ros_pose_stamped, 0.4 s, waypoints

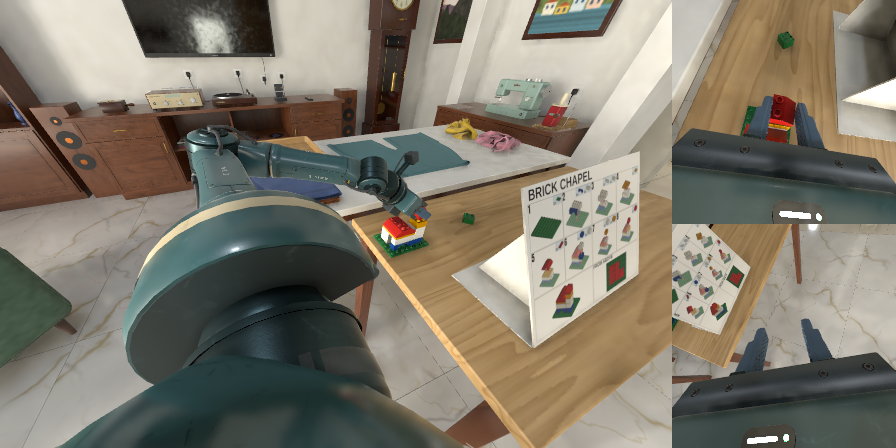R 493 -283 1117, 66 38 -65, 50 -87 -1, 45. L 447 460 869, 78 3 -63, 3 -100 -1, 31. Base. Head 69 37. Camera 61 81 1201, 29 74 -61, 93 -36 0
right_pose: {position: {x: 0.4934, y: -0.2828, z: 1.1173}, orientation: {x: -0.877, y: -0.233, z: -0.405, w: 0.112}}
right_gripper: {position: 0.0454}
left_pose: {position: {x: 0.4468, y: 0.4602, z: 0.8692}, orientation: {x: -0.903, y: -0.010, z: -0.430, w: 0.010}}
left_gripper: {position: 0.0306}
base: {forward: 0.0000, left: 0.0000, turn_left: 0.000}
head: {pan: 1.202, tilt: 0.651}

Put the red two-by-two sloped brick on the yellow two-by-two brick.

right_pose: {position: {x: 0.4931, y: -0.2831, z: 1.1172}, orientation: {x: -0.877, y: -0.233, z: -0.405, w: 0.112}}
left_pose: {position: {x: 0.4477, y: 0.4601, z: 0.8657}, orientation: {x: -0.903, y: -0.010, z: -0.430, w: 0.010}}
left_gripper: {position: 0.0183}
base: {forward: 0.0001, left: 0.0001, turn_left: 0.000}
